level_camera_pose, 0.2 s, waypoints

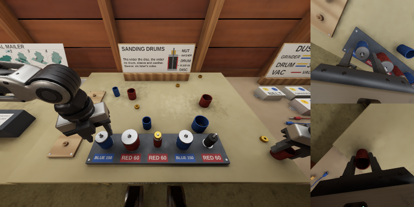R 458 388 125, 0 100 0, -89 0 45, 37. L -187 330 162, 0 100 -1, 92 0 38, 53. Base. Head 0 47. Camera 1261, 0 73 68, 100 0 0
R614597281500600500411500545037 L453582291500600499592500538053 B500500500 E500500

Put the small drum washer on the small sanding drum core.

R613595281500600500411500545034 L450577292502600495592500538053
